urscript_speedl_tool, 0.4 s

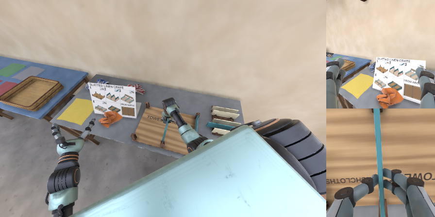R 37 775 416, 0 100 0, -96 0 26, 1, tips 0 -9 145, 12 9 147, -12 9 146. L -420 469 238, -32 4 95, 94 17 31, 126, tips 0 75 145, 12 -74 147, -12 -74 147. Base. Head -25 55. Camera 903, 0 82 58, 100 0 0

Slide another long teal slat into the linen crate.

speedl(in_tool([0.007, -0.002, -0.004, 0.00, 0.02, 0.00]), a=5) # right
rq_move(255) # right
set_thumb([0.000, 0.000, 0.000]) # right
set_index([0.000, -0.003, -0.003]) # right
set_middle([0.000, 0.000, 0.000]) # right
speedl(in_tool([0.000, 0.000, 0.000, 0.00, 0.00, 0.00]), a=5) # left
rq_move(0) # left
set_thumb([0.000, 0.000, 0.000]) # left
set_index([0.000, 0.000, 0.000]) # left
set_middle([0.000, 0.000, 0.000]) # left
set_base([0.000, 0.000, 0.000])
set_head([0.00, 0.00])
